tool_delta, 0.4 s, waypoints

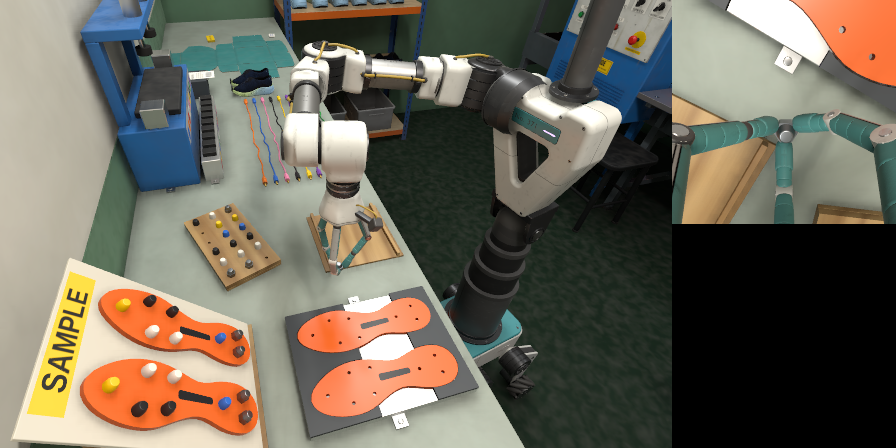R 17 612 540, -1 100 0, -96 -1 -27, 13, tips 0 -11 199, 12 7 200, -11 7 200. Base. Camera 1529, 1 67 74, 100 -2 0

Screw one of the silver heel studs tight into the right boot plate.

R574407500501500415487t500509497i489493496m510494496 B500500500
